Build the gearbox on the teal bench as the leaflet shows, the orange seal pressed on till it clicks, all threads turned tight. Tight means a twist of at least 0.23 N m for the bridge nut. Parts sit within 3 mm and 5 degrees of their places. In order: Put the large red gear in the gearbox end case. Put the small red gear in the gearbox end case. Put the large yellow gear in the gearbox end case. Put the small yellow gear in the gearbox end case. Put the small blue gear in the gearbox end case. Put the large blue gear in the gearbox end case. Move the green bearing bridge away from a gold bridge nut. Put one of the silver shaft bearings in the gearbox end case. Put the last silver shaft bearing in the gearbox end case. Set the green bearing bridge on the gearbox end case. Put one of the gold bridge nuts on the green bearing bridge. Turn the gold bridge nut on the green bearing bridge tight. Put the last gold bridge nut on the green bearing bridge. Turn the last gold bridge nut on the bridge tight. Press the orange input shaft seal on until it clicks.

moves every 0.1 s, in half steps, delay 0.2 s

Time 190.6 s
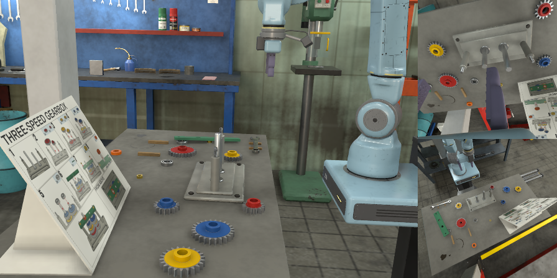C516 R542532535500600500494500400072e621460544

hold
B500503500
B500512500
B501525500
B501537500
B501547500
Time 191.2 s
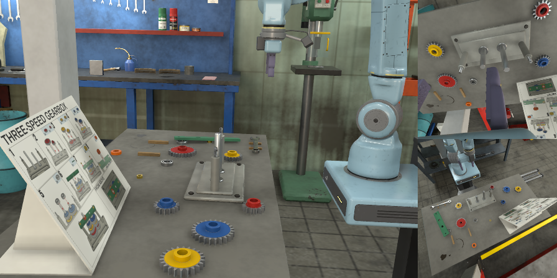C516 R542532532500600500494500400072e621460542

B501554500
B501560501
B502561501
B502562500
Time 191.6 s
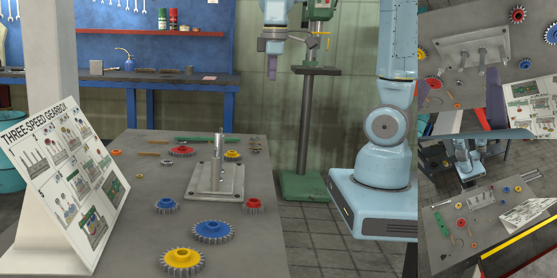C516 R540533510500600500494500400072e619460523

B501559500
B501553500
B501546500
B501537500
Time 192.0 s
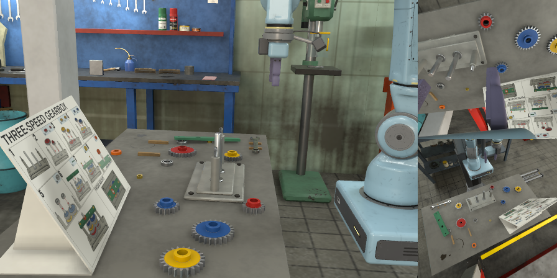C516 R538532484500600500494500400072e616460496

B501525500
B500513500
hold
hold
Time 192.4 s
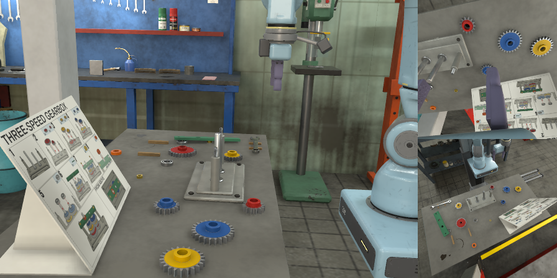C516 R536532469500600500494500400072e615460480

hold
hold
hold
hold
R489504525500502500500
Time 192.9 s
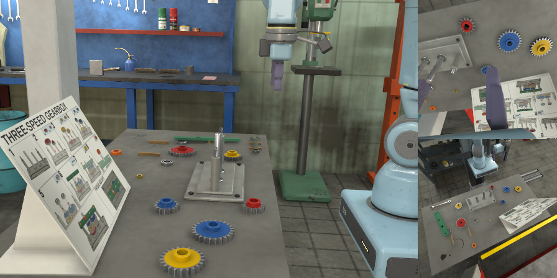C516 R536532469500600500494500400072e615460479

R479510550500508502495
R468516573497522505500
R464522584496536509495
R459528591496546511500
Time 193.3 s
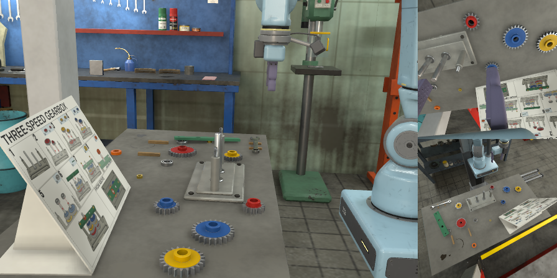C516 R533534476499600500489500401067e613461480

R459530591496550511497
R459534589494554512500
R457538592491558512497
R457538592489560513500
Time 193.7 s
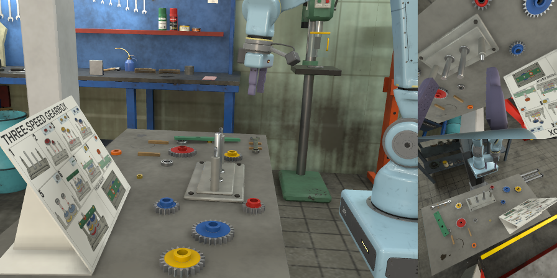C516 R525540496491600498456494410061e607461487

R459540589489560513500
R460542587487560513500
R460542585484562512495
R460540587482564512500
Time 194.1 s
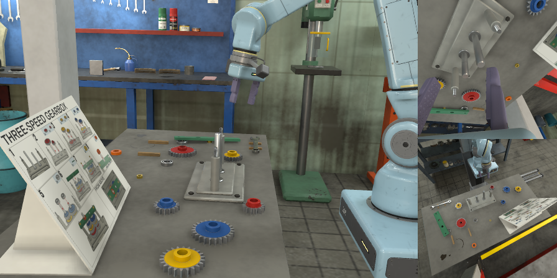C516 R516549516480598496423482439058e598464496

R460540587480562513497
R460540585478560513500e465530561
R460540585476560512497
R460540587474560512500
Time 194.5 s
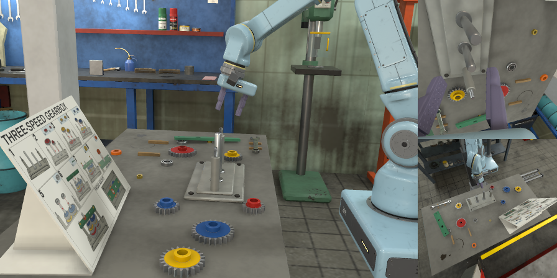C516 R507558535469595495406468484050e589469507

R460538587474560510500
R459538589472560511500
R459538589470558511500
R461538589467556510500
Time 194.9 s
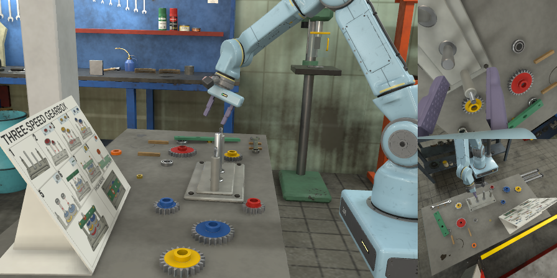C516 R499566554458591493413463533047e581477521

R460536587467552510500
R459538589467552510500
R461538589467548510500
R461538589467546510500e473576562
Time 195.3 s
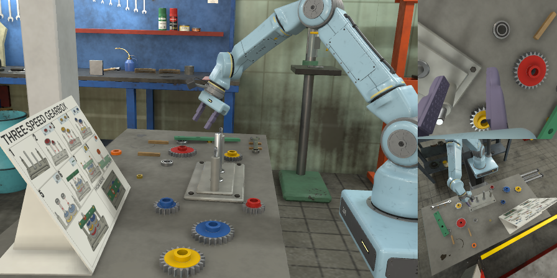C516 R490575573449585491439471573047e574489534

R461540589469542507500e473584560
R462544585471538507500
R462550583473534506500
R466554575481522506500
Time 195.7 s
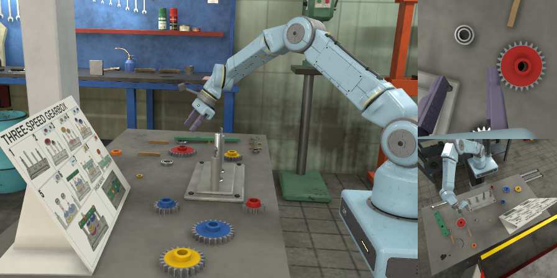C516 R483582591441580490466487593047e567505547

R470558566491510504500
R480552548
R486540528500500500500
R492522512
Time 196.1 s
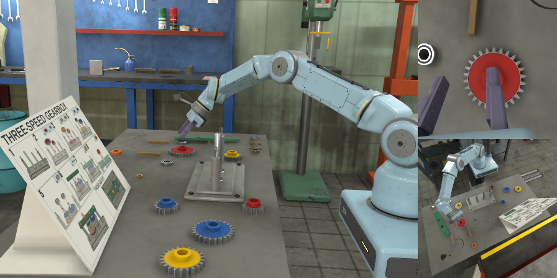C516 R476596609437577489483500599047e560528556

hold
R500498500
hold
R500504500
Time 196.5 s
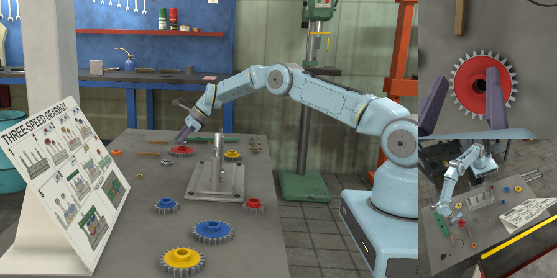C516 R474600611437577489483500599047e558538558

R509516502502500502500
R515532505504500501500
R515534505
R506528501
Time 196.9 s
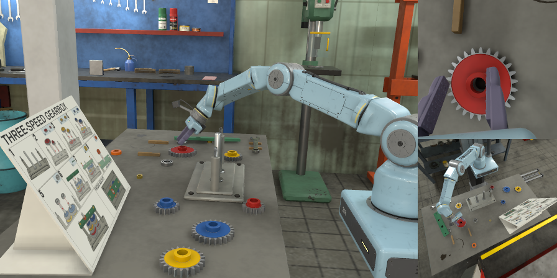C516 R476602612436577490483499599047e559537558

R502518500
hold
hold
R500498500500500500476
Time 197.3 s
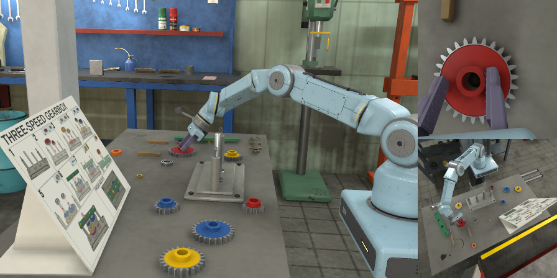C516 R477607612436577491483498599047e560539560

hold
hold
hold
hold
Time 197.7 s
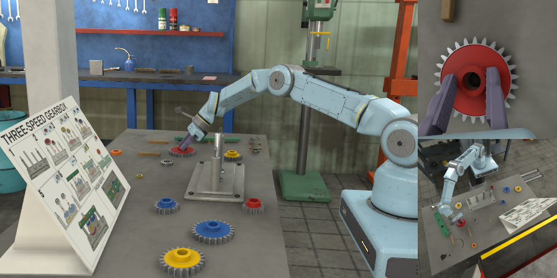C516 R477607612436577491483498599034e560539560

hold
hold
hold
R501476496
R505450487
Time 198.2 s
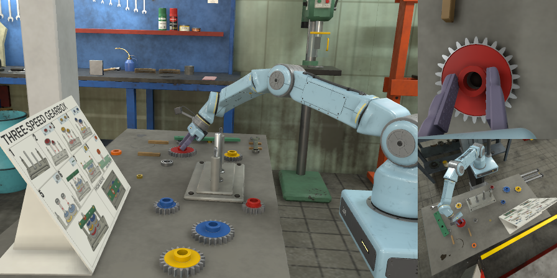C516 R477607612436577491483498599033e560539560

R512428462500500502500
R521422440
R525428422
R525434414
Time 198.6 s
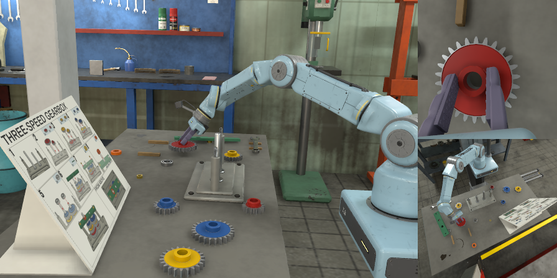C516 R478599608436577491483498599033e561529557

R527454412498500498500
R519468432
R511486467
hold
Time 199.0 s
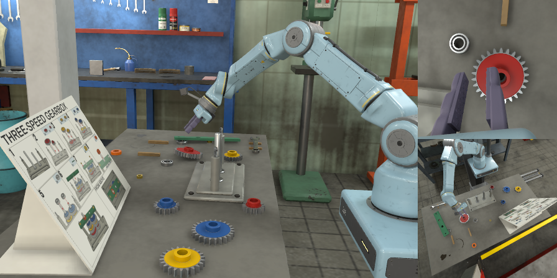C516 R483586591436576491484498599023e568506548

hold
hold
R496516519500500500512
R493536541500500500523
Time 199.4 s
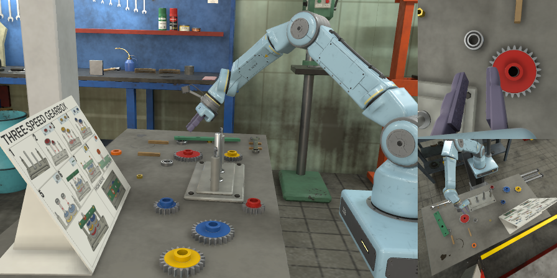C516 R485584587436576491484498599023e570502546

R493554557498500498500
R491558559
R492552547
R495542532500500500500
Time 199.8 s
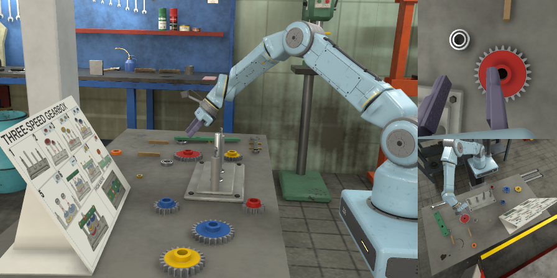C516 R484591594437577490484499599046e567510551

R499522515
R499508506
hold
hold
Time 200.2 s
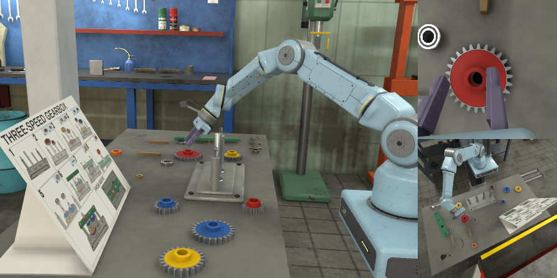C516 R482600602437577490483500599046e564521556

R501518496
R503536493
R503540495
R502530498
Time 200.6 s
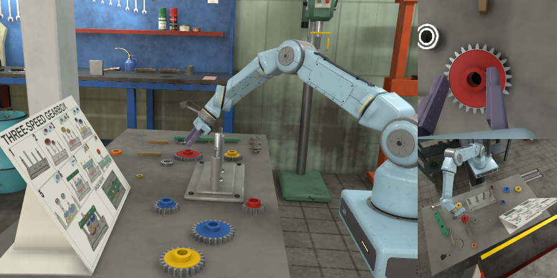C516 R483601601437577490484500599046e564521556

R502516498498500500500
R500506498
hold
R500500500500500500477
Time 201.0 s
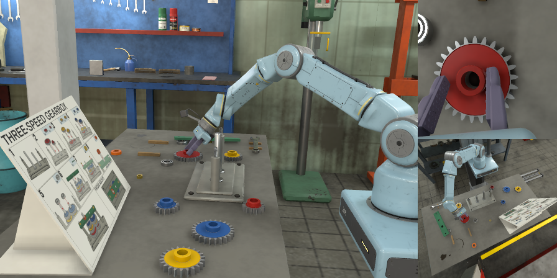C516 R483608601437577489483500599046e564525557

hold
hold
hold
hold
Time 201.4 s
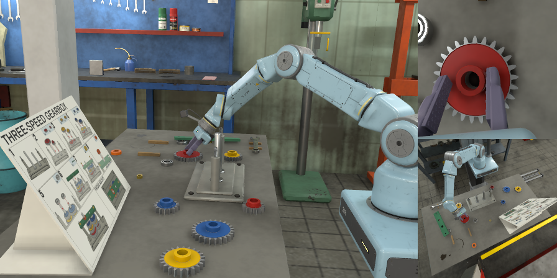C516 R483608601437577489484500599039e564525558

hold
hold
hold
R501474496
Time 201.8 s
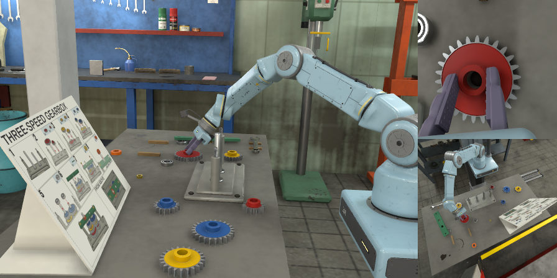C516 R483608600437577489483500599033e564525557

R501448487
R504424464
R513418442
R516420427
